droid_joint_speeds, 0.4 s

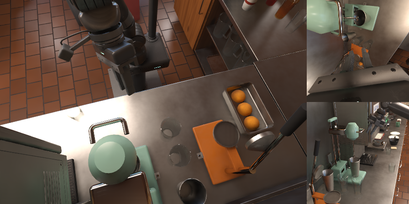R joints -92 -18 -84 68 -14 84 -113, 555 -113 1395, 48 10 -87, -79 -39 -48, 25. Camera 769 -119 1808, -35 14 -93, 27 96 4

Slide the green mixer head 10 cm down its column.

[-0.73, -0.14, -0.66, -0.50, -0.26, 0.16, 0.59, 0.77]
